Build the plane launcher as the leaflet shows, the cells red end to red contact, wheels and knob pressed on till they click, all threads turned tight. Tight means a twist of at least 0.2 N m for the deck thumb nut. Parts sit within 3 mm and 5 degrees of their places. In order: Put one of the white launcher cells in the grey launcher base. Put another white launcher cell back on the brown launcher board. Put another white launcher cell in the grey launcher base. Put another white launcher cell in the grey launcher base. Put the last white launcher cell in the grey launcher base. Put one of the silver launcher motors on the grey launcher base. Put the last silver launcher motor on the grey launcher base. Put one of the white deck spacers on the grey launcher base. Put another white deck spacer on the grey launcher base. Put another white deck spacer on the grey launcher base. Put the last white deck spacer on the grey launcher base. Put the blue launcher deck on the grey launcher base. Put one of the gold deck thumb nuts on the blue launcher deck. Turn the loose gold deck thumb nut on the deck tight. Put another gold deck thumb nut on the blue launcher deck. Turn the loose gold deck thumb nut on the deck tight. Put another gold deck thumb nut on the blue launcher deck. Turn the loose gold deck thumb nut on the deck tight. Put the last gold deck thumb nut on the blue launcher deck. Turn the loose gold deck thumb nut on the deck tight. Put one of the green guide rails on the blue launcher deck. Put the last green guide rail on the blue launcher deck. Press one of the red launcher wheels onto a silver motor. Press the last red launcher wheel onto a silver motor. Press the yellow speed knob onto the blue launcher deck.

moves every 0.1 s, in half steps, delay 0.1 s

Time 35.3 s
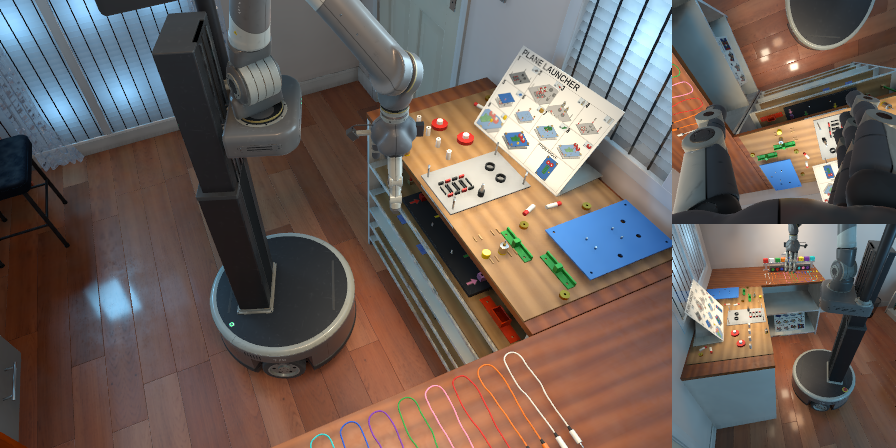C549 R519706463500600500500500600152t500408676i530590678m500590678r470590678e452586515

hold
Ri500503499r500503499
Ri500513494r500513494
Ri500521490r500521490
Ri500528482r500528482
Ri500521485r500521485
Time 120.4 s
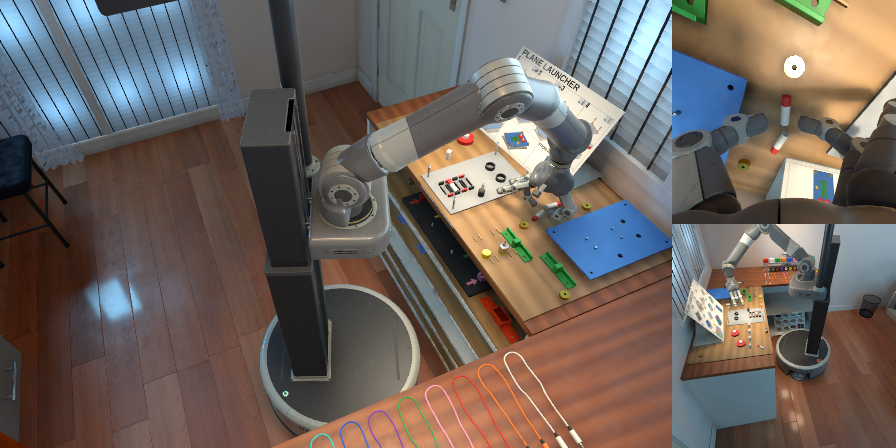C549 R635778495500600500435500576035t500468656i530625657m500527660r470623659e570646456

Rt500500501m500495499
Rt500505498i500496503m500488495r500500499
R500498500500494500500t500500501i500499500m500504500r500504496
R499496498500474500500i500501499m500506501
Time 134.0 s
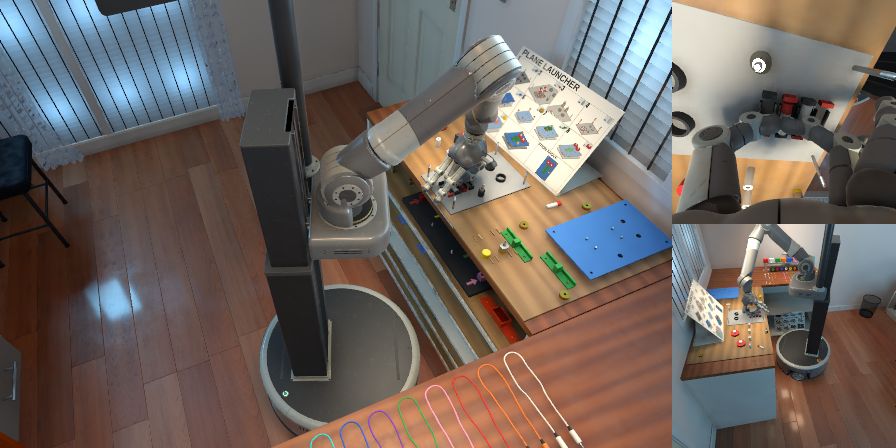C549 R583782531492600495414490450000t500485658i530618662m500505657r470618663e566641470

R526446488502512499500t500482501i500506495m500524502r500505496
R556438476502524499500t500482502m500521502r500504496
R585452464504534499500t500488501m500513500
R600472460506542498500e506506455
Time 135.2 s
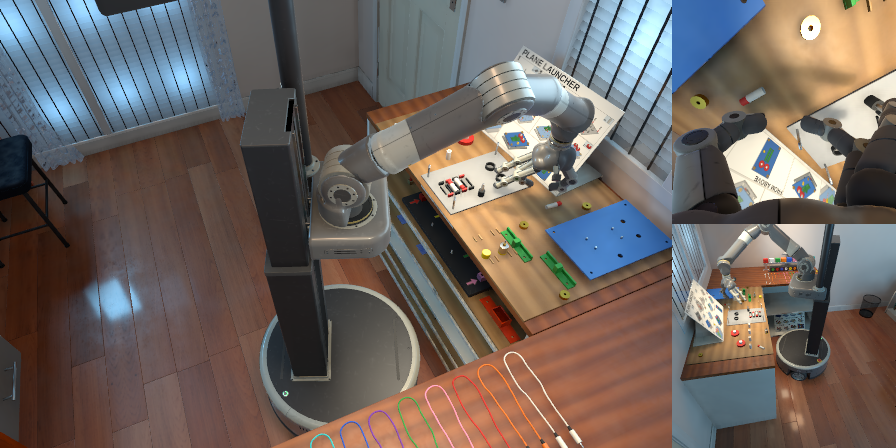C549 R639769508500600507405498530041t500466658i530624657m500531660r470625657e570646455

R553526481500522494500
R526528494500512497500
R510520502
R504512505
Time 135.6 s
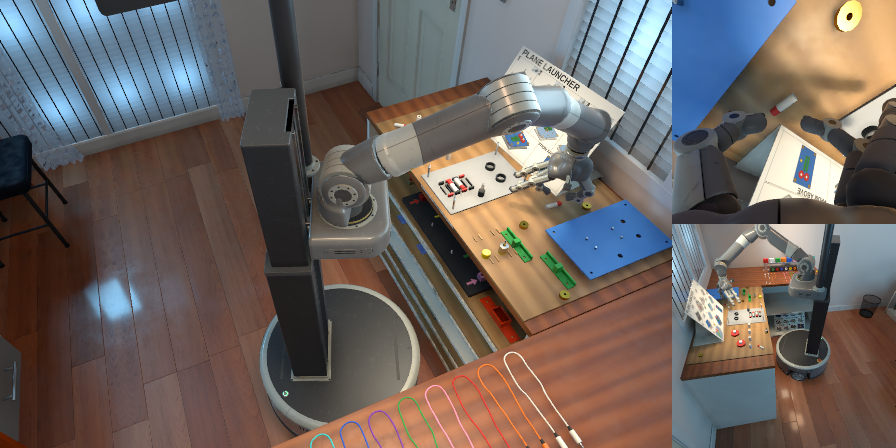C549 R649775505503600507410499544041t500466658i530624657m500531660r470625657e575653455

hold
hold
hold
R500500500
Rt500506505i500502498m500493503r500501499
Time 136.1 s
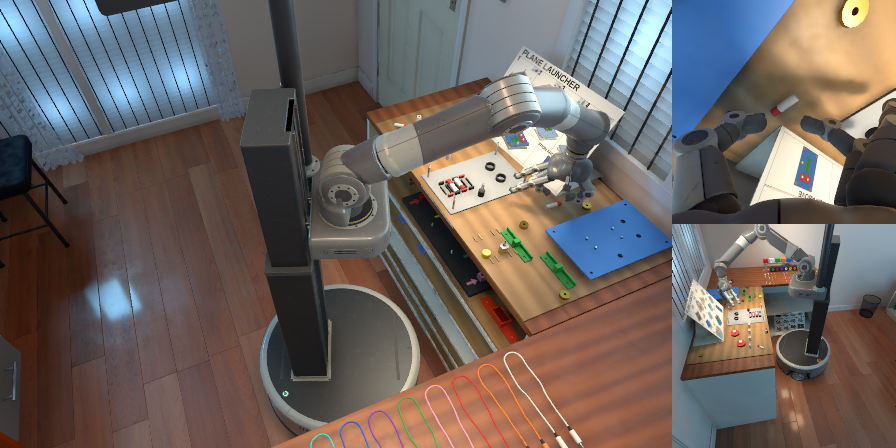C549 R649776505503600507410500544041t500466658i530624657m500531660r470625657e576654456

Rt500514504
Rm500492503
Rt500510502m500492503
Rt500504502m500492503
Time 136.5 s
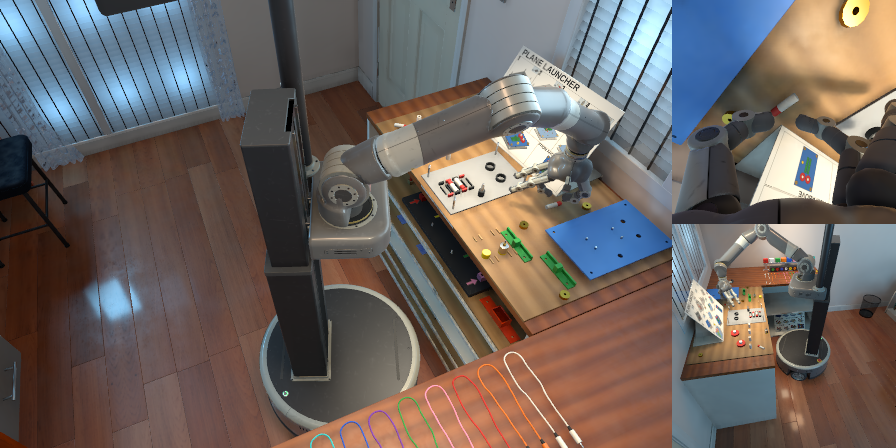C549 R649776505503600507410500544024t500477662i530626656m500524664r470626656e576654456

Rm500494503
Rt500500502m500498503
Rt500499502m500501504
Rt500499502m500503504
Rt500499502m500504504
Rt500499502m500504504
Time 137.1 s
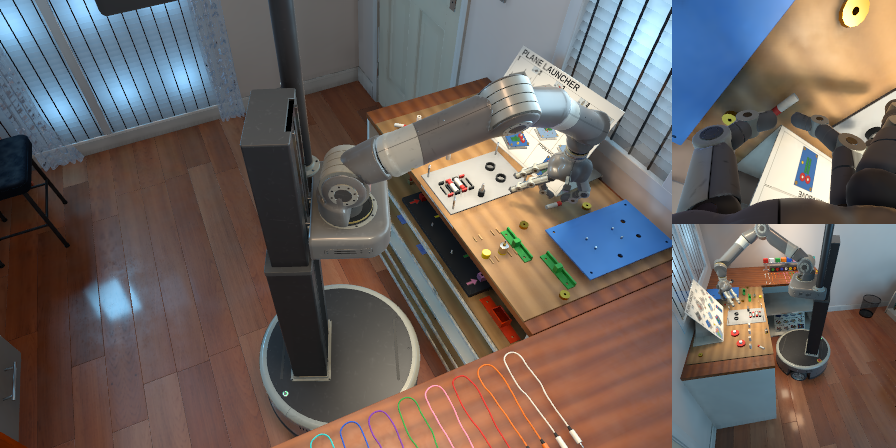C549 R649776505503600507410500544020t500478666i530626655m500521671r470626656e576654456

Rm500504504
Rt500499502m500505504
Rt500499500i500499501m500501501
R500502500t500498502m500501501
R498504501t500498502m500501501
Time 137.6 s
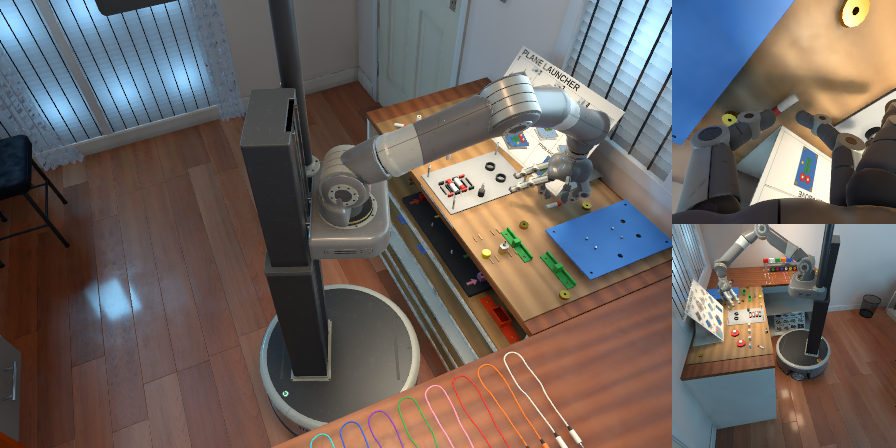C549 R649776505503600507410500544026t500476669i530626656m500526675r470626656e576654456

R498506501m500501501
R500506500t500499502m500501501
R500506500t500498502i500501500m500501501
R500506500
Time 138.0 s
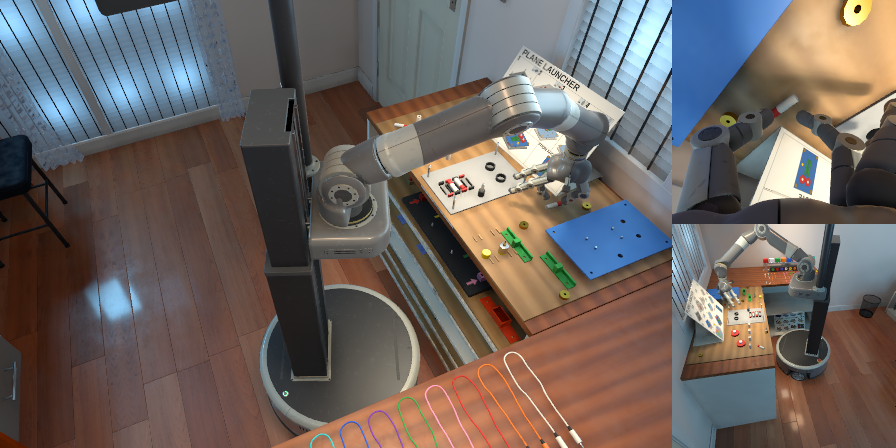C549 R649777505503600507410500544030t500474672i530625656m500527676r470626656e576655456

R500512500t500497502i500501499m500502501
R500520500t500497502i500501499
R500518500i500501499
R500512500t500497502m500502501
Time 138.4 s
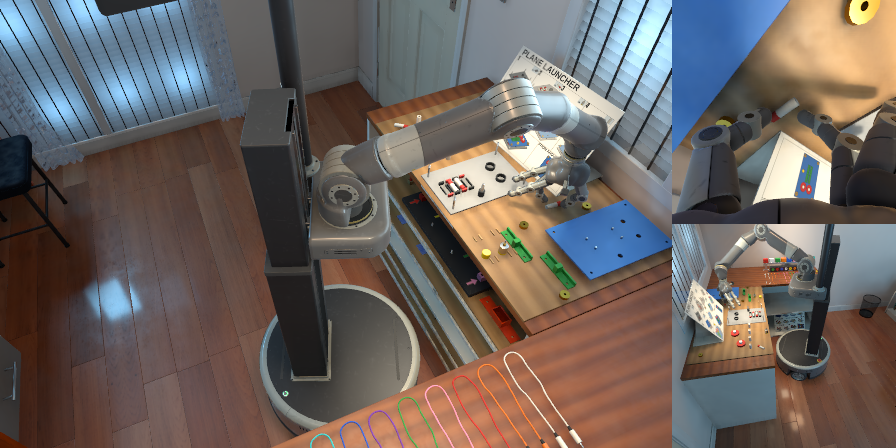C549 R649781505503600507410500544035t500471674i530625657m500529677r470626656e577657456

hold
Rt500498501
hold
hold
R500500500t500502501m500498501
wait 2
Rt500502501
Rt500502501
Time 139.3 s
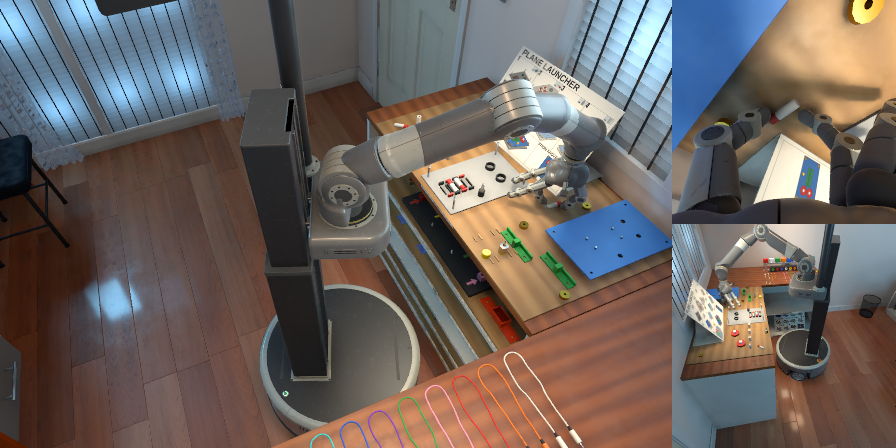C549 R649781505503600507410500544036t500470677i530625657m500529679r470626656e578657456

Rt500502501
Rt500502501
Rt500503500
Rt500504500
R498504501500500500500
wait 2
R497502503500488503500
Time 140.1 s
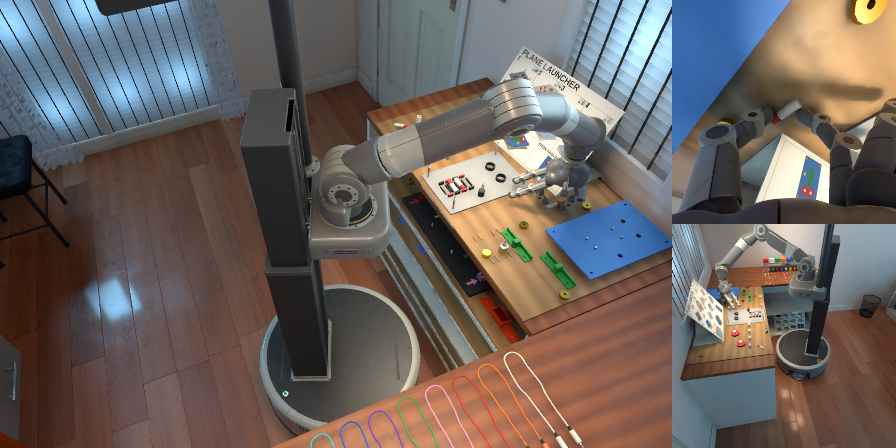C549 R649781505504600507410501544033t500473678i530625657m500529679r470626656e577657456

R497502503497478503500
R498504501497476503500
R500502503497474503500
R500502503497472503500
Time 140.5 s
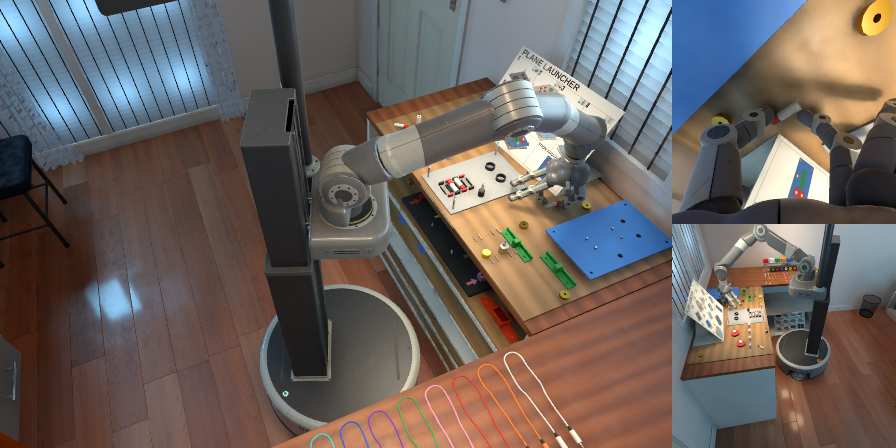C549 R649781505502600505405501532031t500474677i530625657m500529679r470626656e578658457

R500502503496472501500t500502500
R500502503496474501500
R500502503497474500500m500499500
R500502503497474500500t500501500
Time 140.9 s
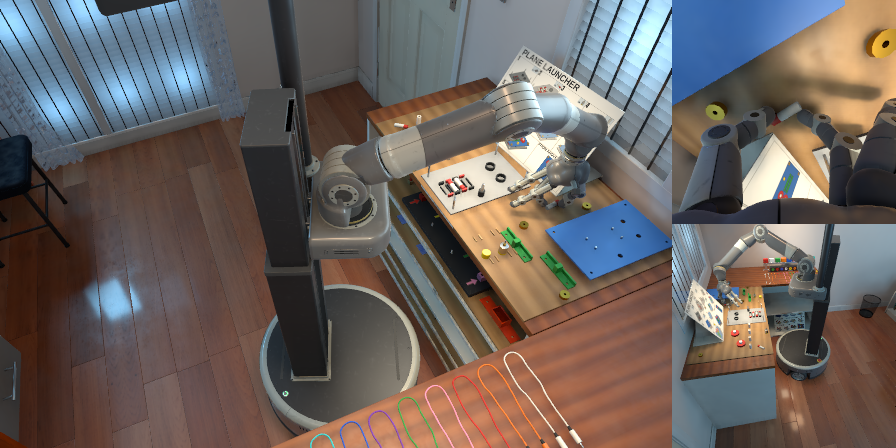C549 R649781505501600502401500512029t500476677i530625657m500529679r470626656e579660458

R501500502496474501500t500501500
R501494502498484501500t500502500
R500486500
R499484498
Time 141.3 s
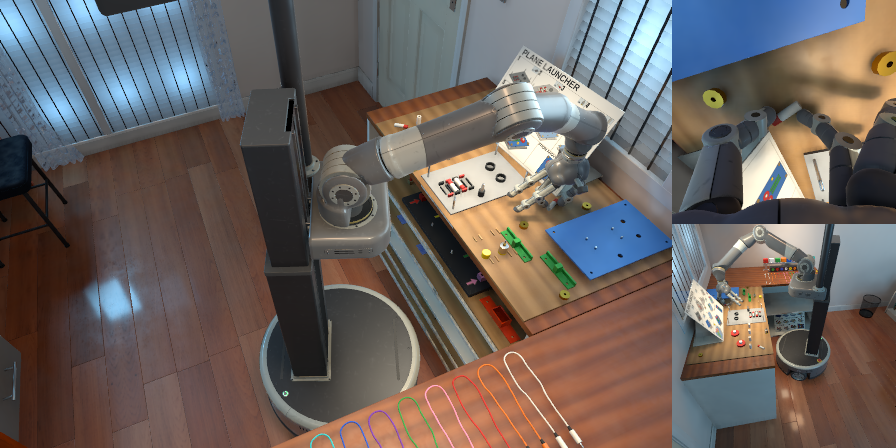C549 R649781506500600500400500495028t500477677i530625657m500528679r470626656e579660458

R499488498
R500494500
hold
hold
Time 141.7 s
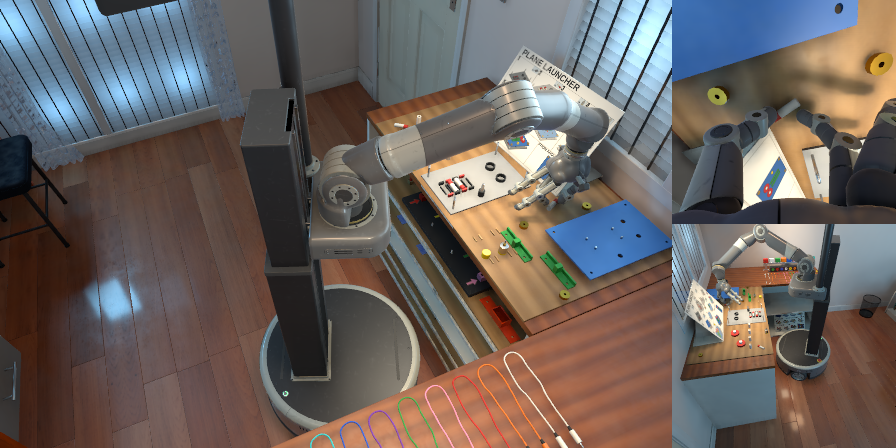C549 R649778506500600500400500495026t500478677i530625657m500528679r470626656e578659458

hold
Rt500483493i500500499m500510486r500499501
R500498500t500485486m500507481
Rt500487481
R500500500t500495486i500503497m500497492
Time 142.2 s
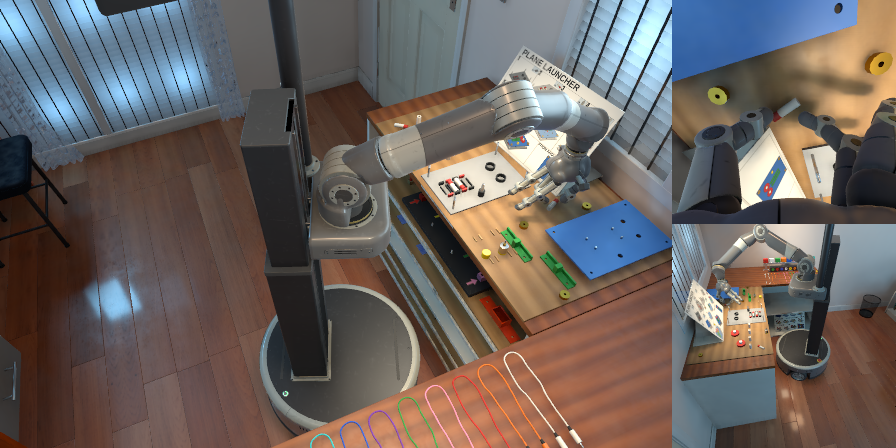C549 R649778506500600500400500495038t500470672i530622659m500531668r470625656e578659458

R500502500t500501492m500491498
R500504500m500494499
Rt500502499m500495500
Rt500504501i500504496m500497500
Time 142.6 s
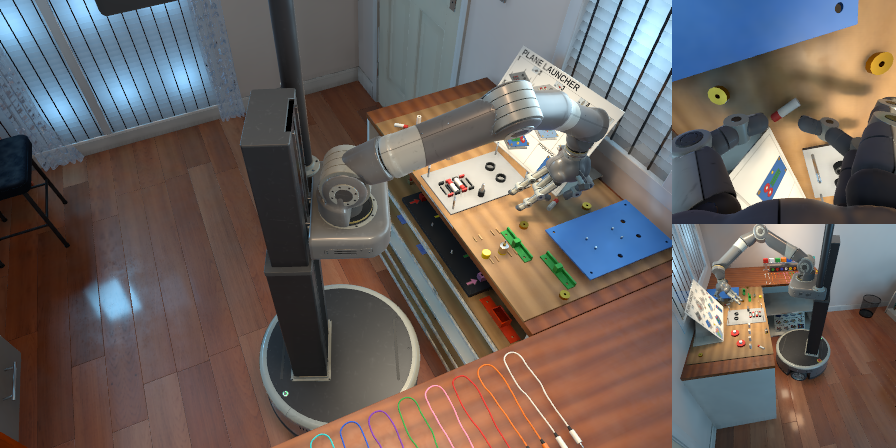C549 R649779506500600500400500495035t500469657i530620661m500527660r470625657e579659458

Rt500499501m500497500
Rt500503499i500502498m500491497r500497503
Rt500497500i500505496m500506500r500500501
R498508501500502500500t500496500m500509500
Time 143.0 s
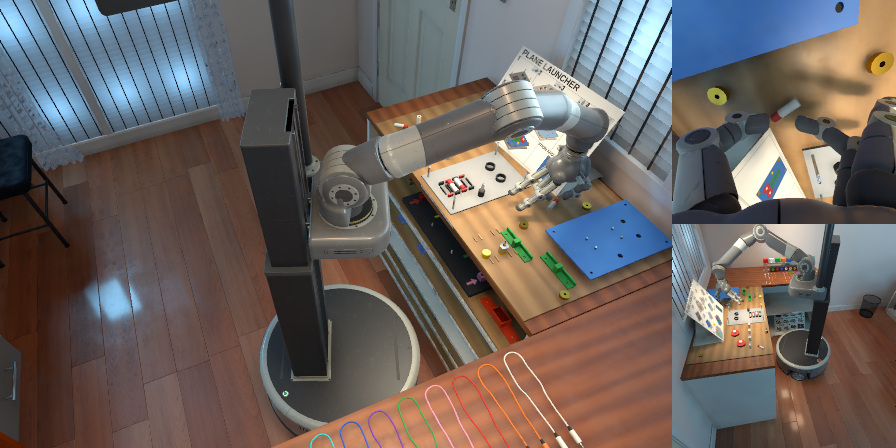C549 R649779506500600500400500495030t500469658i530620661m500523660r470625657e579659458

R497516503500504500500i500505496
R495524504500506500500i500504496
R495526504500506500500i500502498r500501499
R497524503m500501500
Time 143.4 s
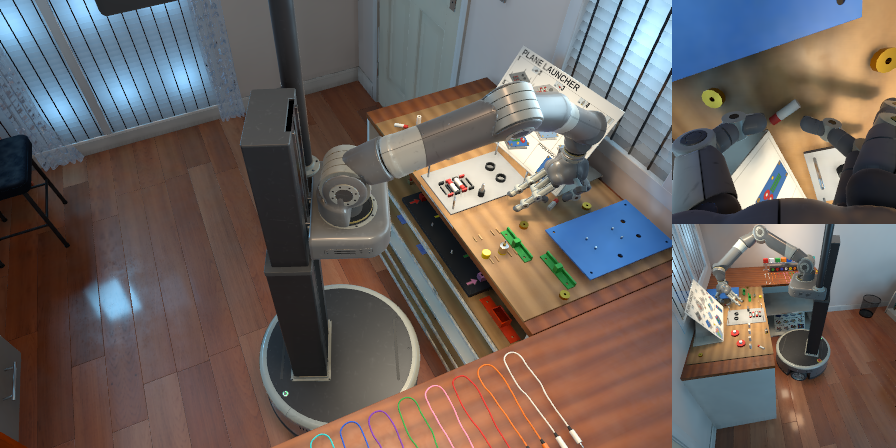C549 R649782506500600500400500498042t500466658i530623658m500531660r470624658e579660459

R500520500
R500514500
R500510500
hold
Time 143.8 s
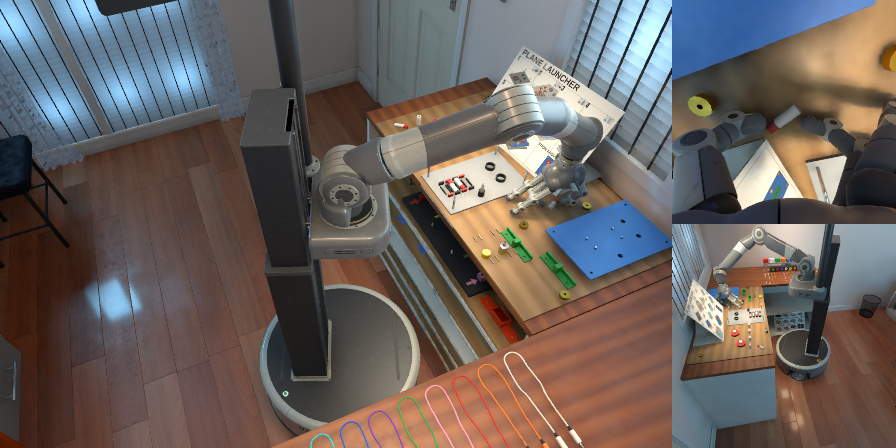C549 R648786507500600500400500499043t500465658i530625657m500532660r470623658e581663459

hold
Rt500506501m500497501
Rt500514501m500489501
Rt500513500
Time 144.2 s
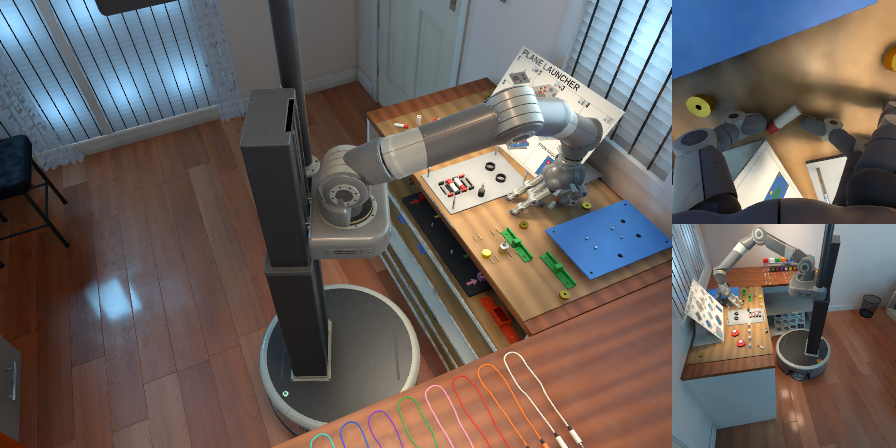C549 R648787507500600500400500499041t500467658i530625657m500532660r470623658e581663459

Rt500511500m500488500
Rt500508500m500489500
Rt500506500m500495500
Rt500498500m500499500
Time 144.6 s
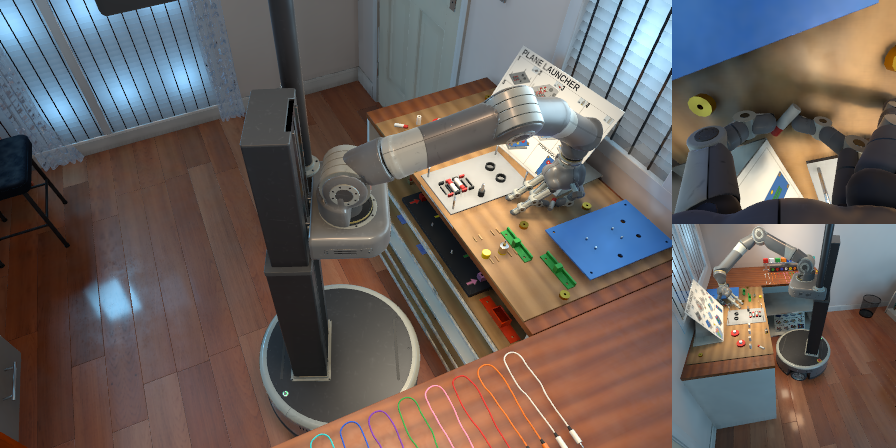C549 R649787507500600500400500499017t500479659i530625657m500519660r470623658e581663459

Rt500496498i500498501m500499498r500500499
Rt500497498i500493506m500496497r500496503
Ri500493506r500493506
Rt500502500i500492506m500495499r500493505
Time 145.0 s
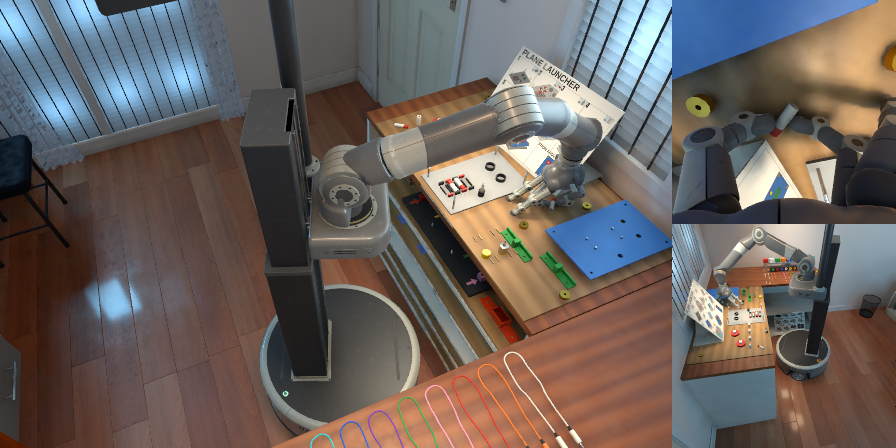C549 R648787507500600500400500499016t500477657i530621660m500517659r470620661e581663459

Ri500492506r500493505
Ri500492506m500497500r500493505
Rt500502500i500492506m500497500r500492506
Rt500503499m500496499
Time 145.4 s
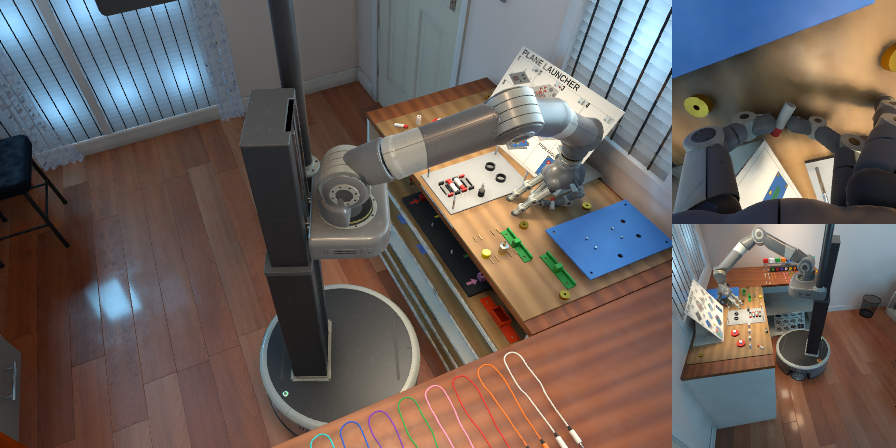C549 R648787507499600500400499499012t500478657i530617663m500514658r470617663e581663459

Ri500492506r500492506
R504504499499500496500t500503499m500496499
Rt500503499i500492505r500492506
Ri500495504m500497499r500495504
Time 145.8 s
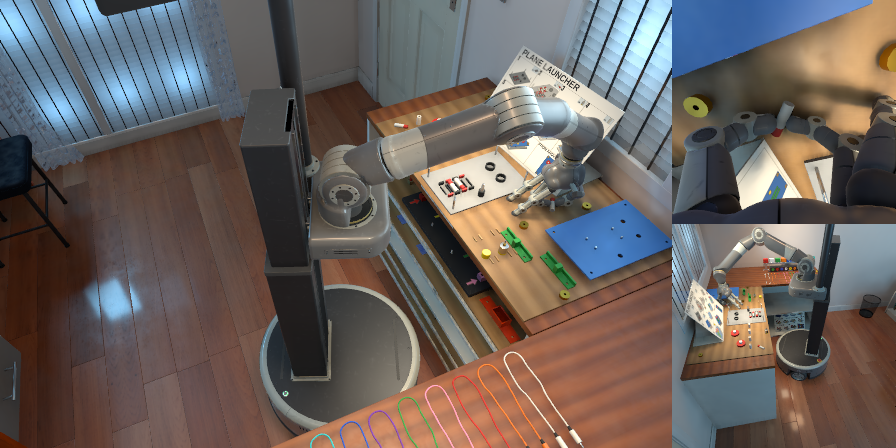C549 R648787507498600500400498499010t500479657i530616664m500512659r470616664e581664459

Rt500501500i500499501m500499500r500498501
Rt500499500i500501500m500501500r500502499
Rt500497500i500501499m500503500
Rt500496500i500499500m500504500r500502498
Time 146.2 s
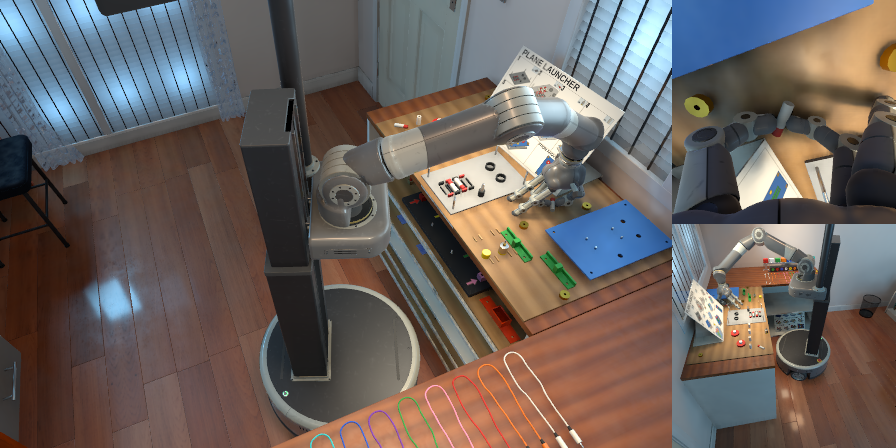C549 R648786507498600500400498499011t500479657i530617664m500513659r470616664e581664460

Ri500496503
Rt500499500i500494504m500502500r500501499
Rt500501500i500494504r500500501
Ri500501498r500502498
